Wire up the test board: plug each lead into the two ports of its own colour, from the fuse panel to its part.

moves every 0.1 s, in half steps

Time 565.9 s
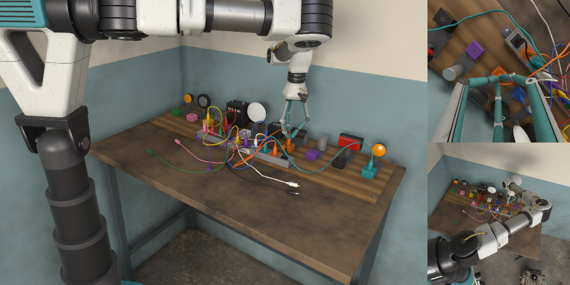C527 R570632522499600500407499537002t500494699i508503700m493503700e550522439

Rt500487500i509506499m491507499
Rt500489501i509506500m491507499
Rm493504500
hold
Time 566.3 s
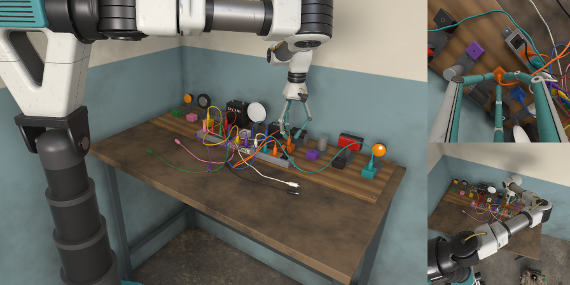C527 R570632522499600500407499537025t500481700i516509699m483510699e550522439

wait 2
R498494499
R496488498
R497464497
R494436489
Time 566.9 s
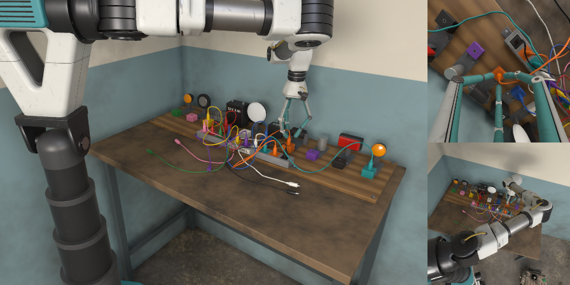C527 R570630522499600500407499537026t500481700i517509699m483510699e550522439

R487412468499500497500
R476402440498502495500
R466414407496502489500
R459432384495502487500
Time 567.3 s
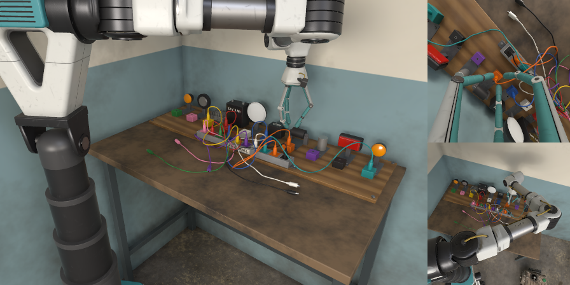C527 R567616513503600499407503538026t500481700i517509699m483510699e551518428

R452456368494502484500
R448476362491504485500
R447494360491504485500
R449508360493504486500e474490389
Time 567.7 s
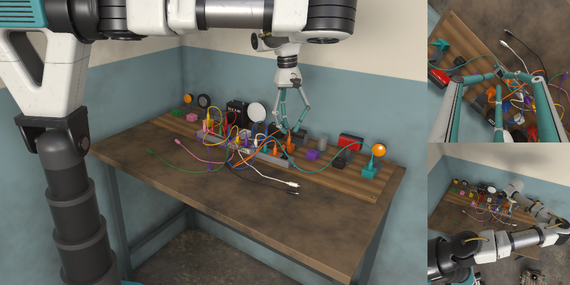C527 R560613491512599495409513539026t500481700i517509699m483510699e549515408

R450524363493502486500e471492396
R450540368494502484500e470490409
R454558380492504483500e478486436
R457576397492504483500e487488464
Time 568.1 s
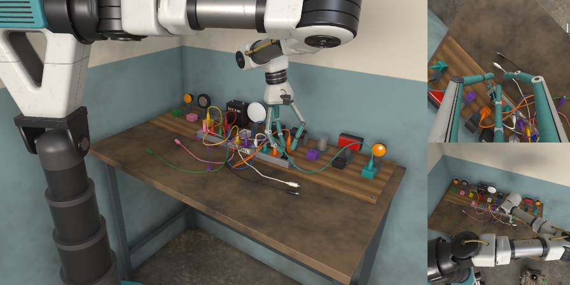C527 R554619471520598491411522540026t500481700i517510699m483510699e544513393

R468586423491504485500
R478590449494502489500
R486582472497500492500
R493568486
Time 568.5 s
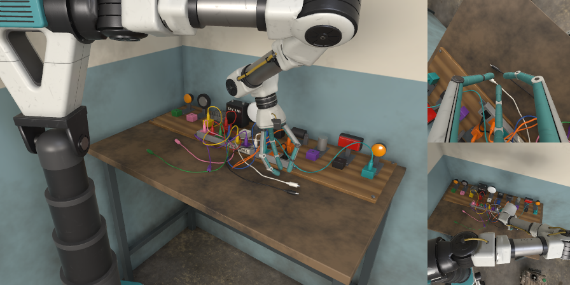C527 R551633462526596488413529540026t500481700i517510699m483510699e545513395

R496544494
hold
hold
hold
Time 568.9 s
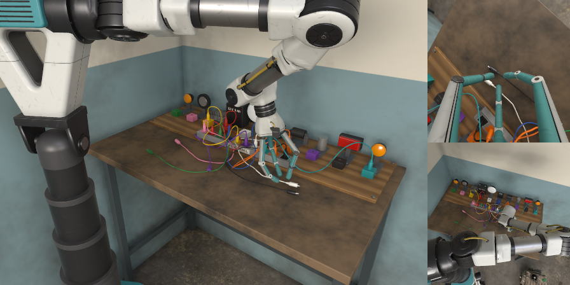C527 R551637462527596488413529540026t500481700i517510699m483510699e546513398

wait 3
R497498501
hold
hold
R497498501
hold
hold
R509508493499502497500t500504500i496498500m504498500
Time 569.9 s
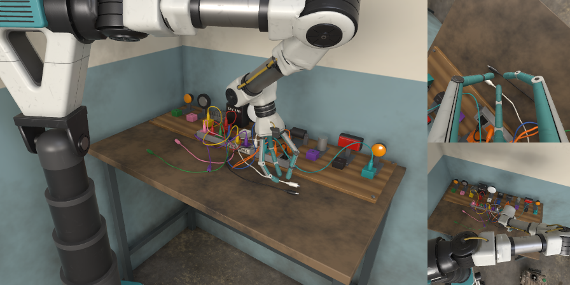C527 R551638462527596488413529540026t500481700i517510699m483510699e546514398

R520520489497504497500t500511497i488493496m512493496
R529532484497504497500t500502500i499500500m501499500
R528534486497504497500t500506498i493496498m507496498
R523532488t500496501i504502502m496502502
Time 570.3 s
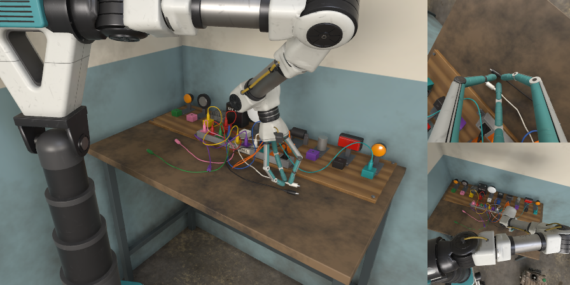C527 R555642460528595486414531541013t500487699i511506698m489506698e547514400

R515528491499502497500
R507522494
R502518496
R499514497
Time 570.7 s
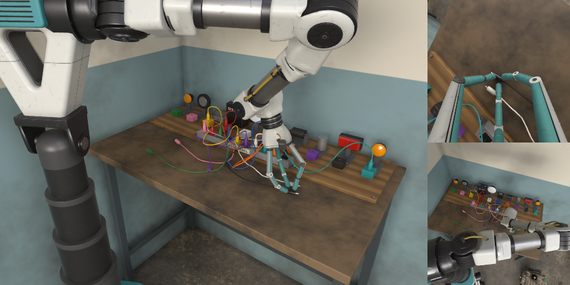C527 R557646459529595485415532542017t500485699i513507699m487507699e548515403

R498514499
R502510496
R506508496
R509506493t500500501
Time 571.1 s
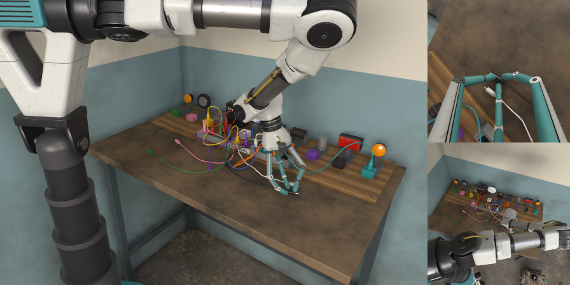C527 R557647459529595485415532542017t500485699i513507699m487507699e548515404

R509506493
R508506492
R504506495
hold
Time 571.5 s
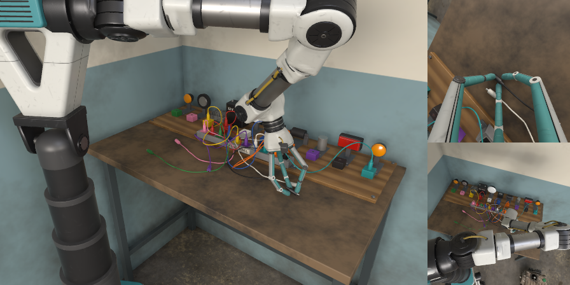C527 R559648459529595485415533542018t500484699i513507699m487507699e548515404

hold
hold
R499504497497500497500i496498500m504498500
R499504497497500492500t500499500
hold
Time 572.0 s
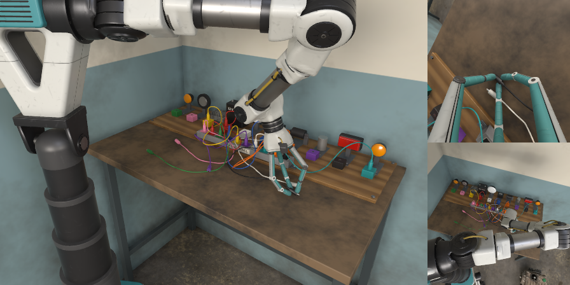C527 R559648458531594484416535541014t500485699i511506699m489506700e548516404

R502504496t500502500i498499499m503498499
R502502496498500499500t500508498i493496497m507496497
R500500496
R498486499i493495497m508495497
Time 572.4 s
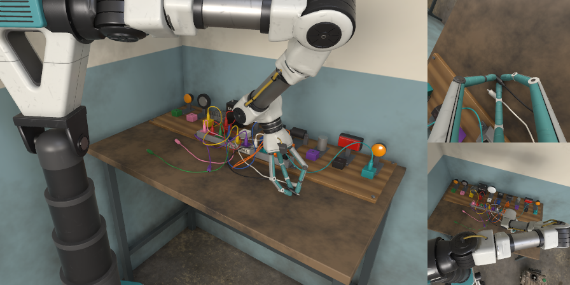C527 R560648458533593484416536541012t500487698i510506699m490507699e548516405

R496468500i491494496m509493496e494496478
R493446501t500507498i490493496m510492496e491492461
R490432502t500508497i488493495m511493495
R491444501t500509497i488493495m513493495
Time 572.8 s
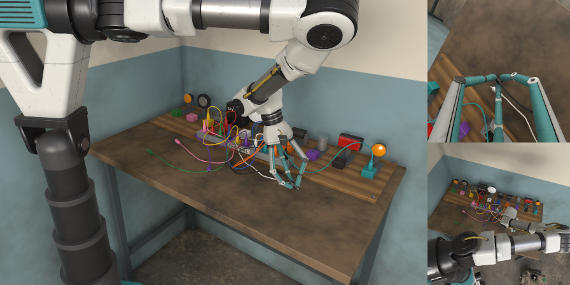C527 R559642458532593484416536541010t500487698i509505698m490505699e547515401

R493464501t500510497i487493495m514493494
R496484500t500511497i486492494m515492494
hold
hold
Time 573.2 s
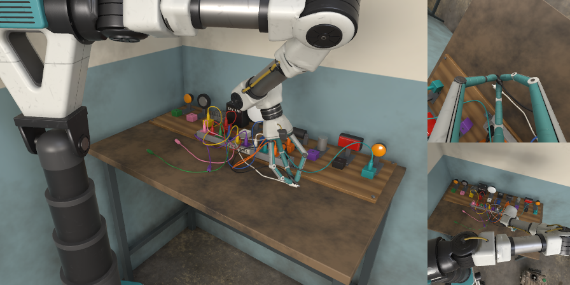C527 R559638458532593484416536541009t500488698i509505698m491505698e546514398

hold
R502478501507506505500t500513495i482490492m518489492
R506460502514512513500t500516494i478488490m521487490
R513446506522518520500t500517493i477487489m522486489
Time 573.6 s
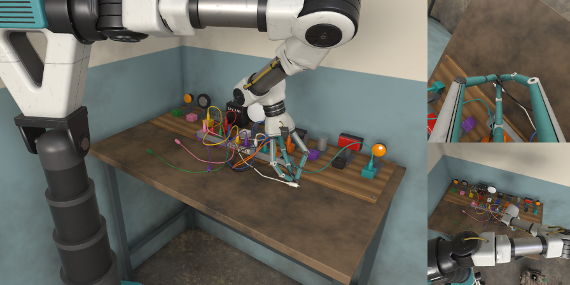C527 R559635459528595486417532545008t500489698i508505698m491505698e545513396

R518444508528522525500t500517493i477486488m524486488
R527448514531526529500i477485488e466490427
R533452519533526529500e468500434
R540456524533526529500m524485488
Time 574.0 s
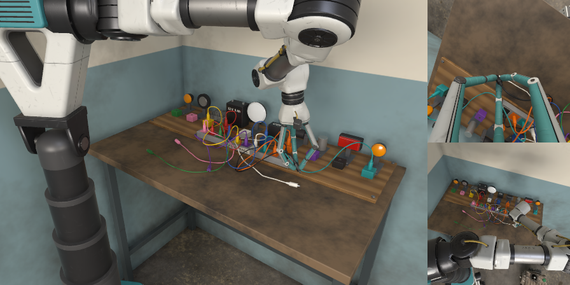C527 R562627462513599499420511560007t500489698i508505698m492505698e540511384

R545460528533526529500
R550464530532528531500
R557468535532528531500
R561474540534528532500
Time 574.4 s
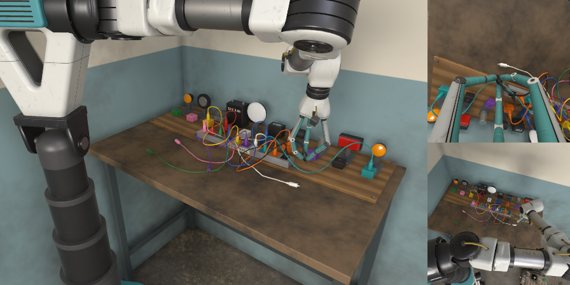C527 R569622468497599516431486571007t500489698i508505698m492505698e537512379

R565478541533528529500e510532513
R570484545533528529500
R573486547533526529500
R575492548533526529500
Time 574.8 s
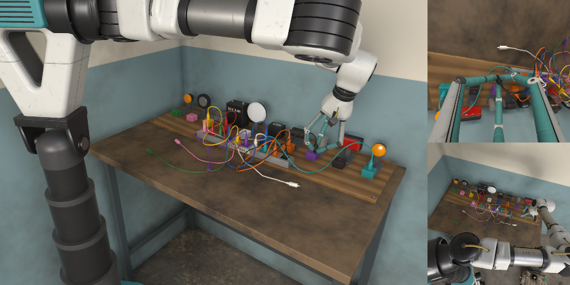C527 R580620476484593534446463575007t500489698i508504698m492505698e539517381

R574494550532524527500
R568496545524520519500
R555496539
R535496526507506505500
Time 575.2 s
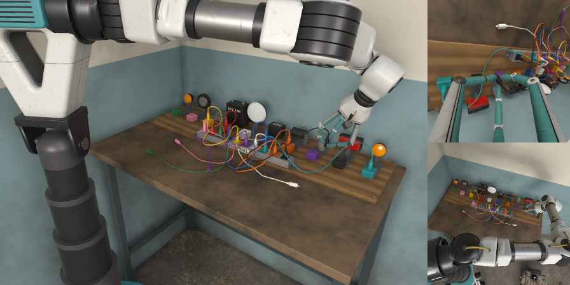C527 R590619484479585547458448575007t500489698i508504698m492505698e543521389

hold
hold
hold
hold
hold
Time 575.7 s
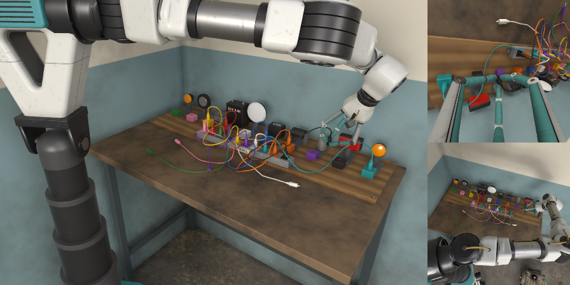C527 R592619485479585548459448574007t500489698i508504698m492505698e544521392

hold
hold
R494498498
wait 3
R518498510t500519493i475485487m525484487
R541498522i474484486m527484485
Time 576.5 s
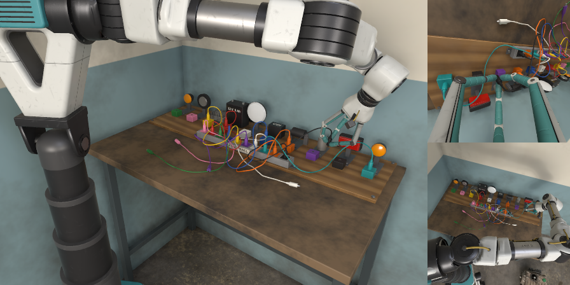C527 R593620485479585548459448575007t500489698i508504698m492505698e544521392

R560502532t500520492
R566506535i473484486
R561506531m526483486
R548506525
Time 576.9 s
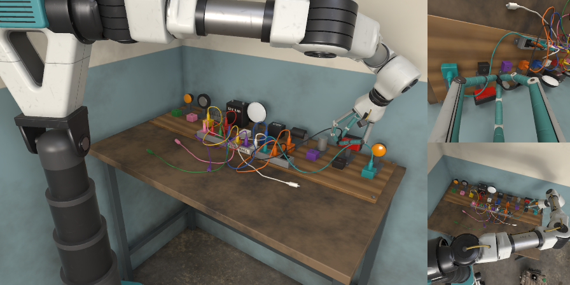C527 R602621490478585548459447574007t500489698i508504698m493505698e548520406

R530502515
R514498508
hold
hold
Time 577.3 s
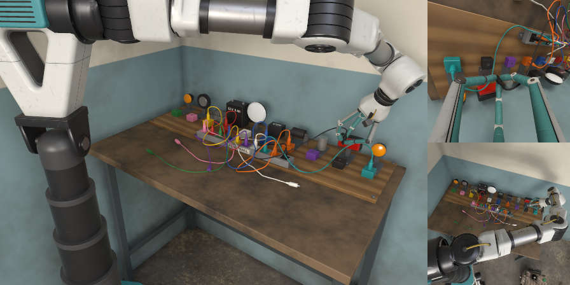C527 R607622493479585548459448574007t500489698i508504698m492505698e550519414

hold
hold
R490512493492500499500t500521492i472484485
R489530491483498499500
R488542493475498498500
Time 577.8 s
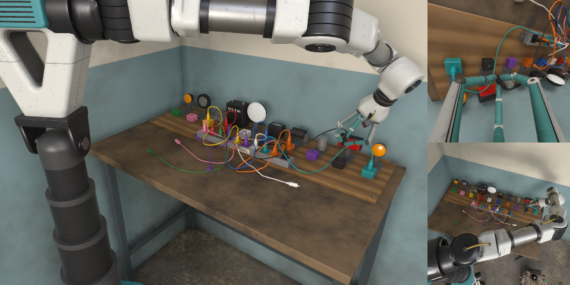C527 R607624492479587545458450576007t500489698i508504698m492505698e550519416

R490546498472498499500m527482486
R492540499477498497500e502508581
R491534501e503514569
R491524501e501516548
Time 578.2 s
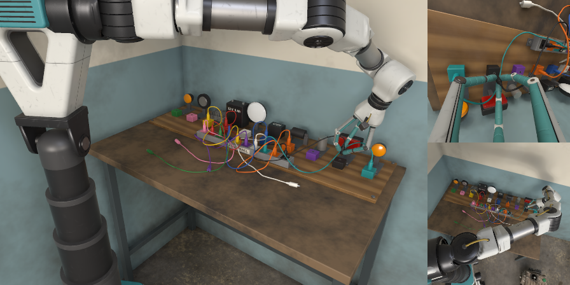C527 R607632491479592534457460581007t500489698i508504698m492504698e551519426

R491516501498500499500e501514544
R492510503e499518537
R493506506e500516539
R491506501
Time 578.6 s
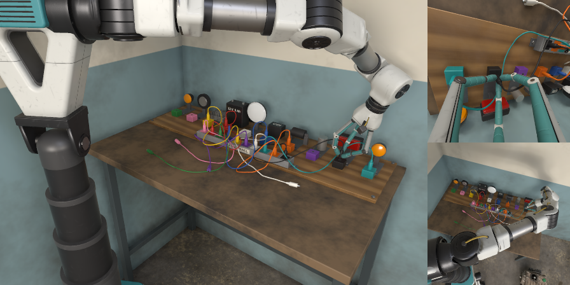C527 R607635492479592533457461581007t500489698i508504698m492504698e551521429

R490502498
R492500494
R496500494
R496502498
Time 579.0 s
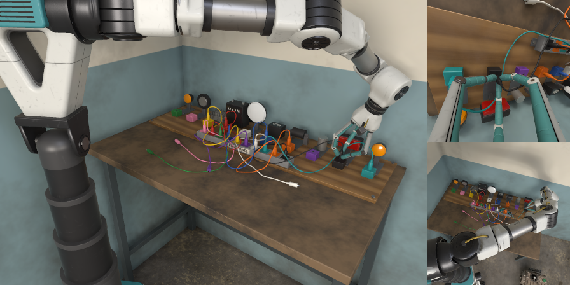C527 R607636492479592533457461581007t500489698i508504698m492505698e551521430

R493502501
R490502498
R488502493
R491502492
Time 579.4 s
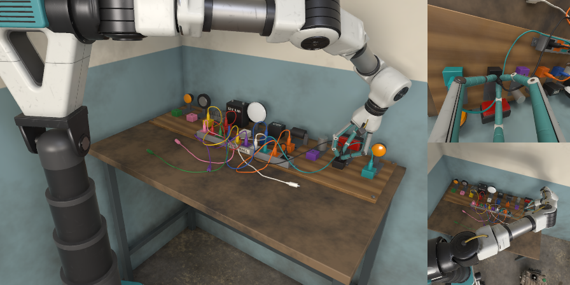C527 R607637493479592533457461581007t500489698i508504698m492505698e551521430

R494502493
R495502496
R492502499
R491502496
